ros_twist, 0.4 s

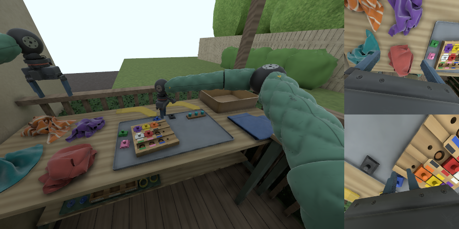R 821 -59 886, 0 0 -100, -88 47 0, 27. L 739 451 1107, 0 0 -100, 0 -100 0, 110. Camera 146 -12 1315, 84 -14 -53, -16 -99 0

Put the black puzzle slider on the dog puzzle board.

right_twist: {linear: {x: 0.105, y: -0.087, z: 0.002}, angular: {x: 0.00, y: 0.02, z: 0.72}}
right_gripper: {position: 0.027}
left_twist: {linear: {x: 0.000, y: 0.000, z: 0.000}, angular: {x: 0.00, y: 0.00, z: 0.00}}
left_gripper: {position: 0.110}
